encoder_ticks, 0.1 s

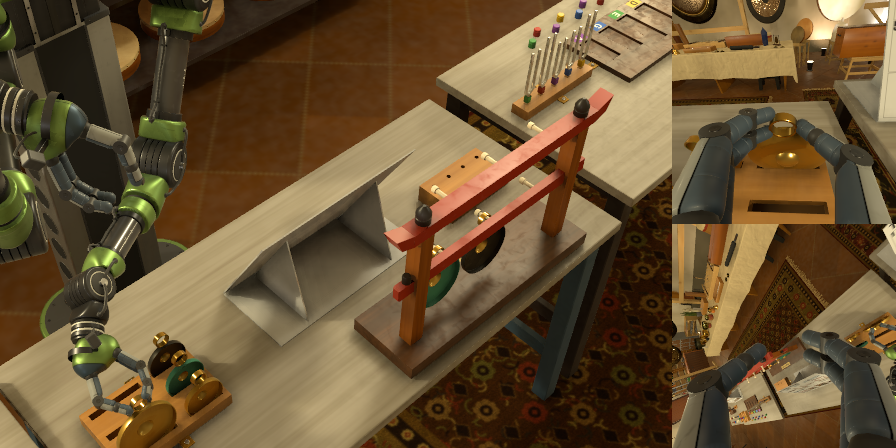R joints 24 79 92 65 -96 159, 669 -318 710, 58 34 -74, -45 -63 -64, 40, tips 0 -28 145, 12 28 147, -12 29 146. L joints -58 32 62 -42 -28 138, 603 -343 149, 96 5 -26, 1 -99 -16, 22, tips 0 20 145, 12 -18 146, -12 -19 146. Torso joints 514. Base. Camera 1518 -728 1587, -50 48 -72, 69 73 1
2322,2949,3099,2788,957,3856,40,0,-28,145,12,28,147,-12,29,146,1388,2412,2750,1572,1733,3616,22,0,20,145,12,-18,146,-12,-19,146,514,0,0,2048

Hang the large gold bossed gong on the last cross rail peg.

2321,2949,3100,2788,956,3857,40,0,-29,145,12,28,147,-12,29,146,1389,2411,2800,1627,1696,3554,7,0,5,139,12,-6,142,-12,-6,142,515,0,0,2048
